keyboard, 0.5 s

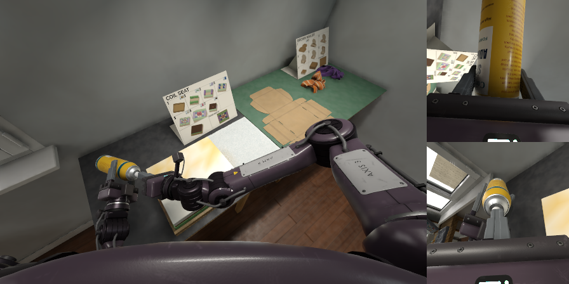R -232 504 234, -85 34 41, 52 66 53, 0. L -325 539 284, -15 -8 99, -43 -89 -13, 65. Base. Head 0 54. Camera 818, 0 81 59, 100 0 0

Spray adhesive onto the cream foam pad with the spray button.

R> d53 f3 w43 L> d64 r2 w38 x10
